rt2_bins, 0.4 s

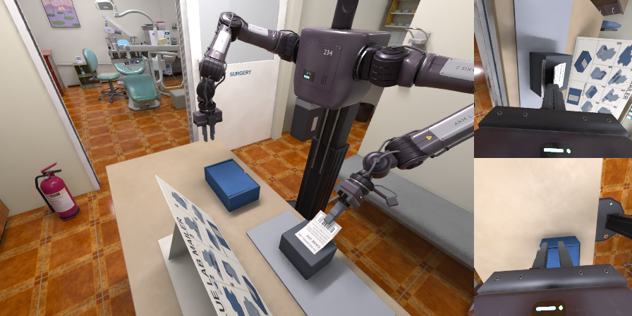R 544 -161 181, 0 0 -100, -100 2 0, 20. L 414 381 130, 71 -1 -71, 71 0 71, 0. Base. Camera 880 582 635, -45 -69 -57, -85 53 2

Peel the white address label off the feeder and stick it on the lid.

0 127 128 128 128 128 128 208 128 128 166 128 128 128 255 128 128 128
